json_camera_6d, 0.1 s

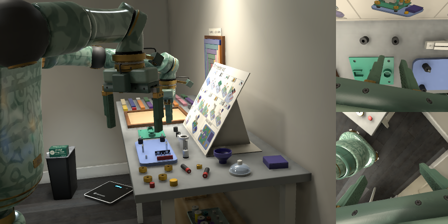R -74 26 789, 5 97 22, 89 6 -46, 110. L 5 25 1412, 5 97 22, -11 23 -97, 33. Base. Camera 414, -5 -97 -22
{"right": {"position": [-0.074, 0.026, 0.789], "rotation": [0.459, -0.218, 0.861, 0.887, 0.057, -0.458], "gripper": 0.110}, "left": {"position": [0.005, 0.025, 1.412], "rotation": [0.993, -0.024, -0.114, -0.105, 0.229, -0.968], "gripper": 0.033}, "base": [0.000, 0.000, 0.000]}

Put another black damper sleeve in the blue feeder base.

{"right": {"position": [-0.074, 0.026, 0.789], "rotation": [0.459, -0.217, 0.861, 0.887, 0.057, -0.458], "gripper": 0.110}, "left": {"position": [0.018, 0.024, 1.458], "rotation": [0.993, -0.028, -0.114, -0.104, 0.234, -0.967], "gripper": 0.033}, "base": [0.000, 0.000, 0.000]}
